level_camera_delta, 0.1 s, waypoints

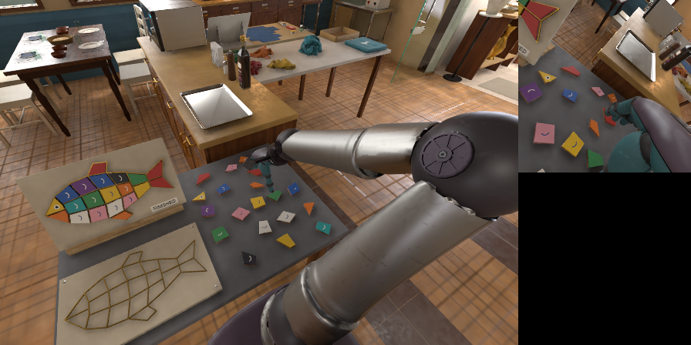R 8 550 516, 0 100 0, -49 0 87, 96, tips 15 -12 123, 21 106 124, 4 106 125, -13 107 122, -28 104 102. Base. Head -29 46. Camera 771, 0 72 70, 100 0 0

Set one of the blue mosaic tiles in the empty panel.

R500534499500500500500 B500500500
